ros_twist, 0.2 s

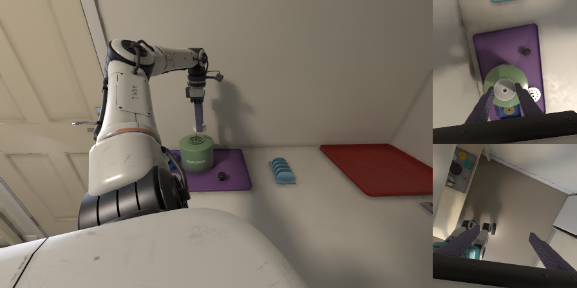R 372 -334 401, 0 0 -100, 0 -100 0, 128. L 223 762 208, 1 0 -100, -27 -96 0, 55. Base. Head 73 30. Camera 95 87 514, 25 83 -50, 96 -28 0

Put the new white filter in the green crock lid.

right_twist: {linear: {x: 0.000, y: 0.000, z: 0.000}, angular: {x: 0.00, y: 0.00, z: 0.00}}
right_gripper: {position: 0.128}
left_twist: {linear: {x: -0.075, y: 0.015, z: -0.020}, angular: {x: 0.00, y: 0.00, z: 0.00}}
left_gripper: {position: 0.046}
cmd_vel: {linear: {x: 0.000, y: 0.000}, angular: {z: 0.00}}
head: {pan: 0.00, tilt: 0.00}
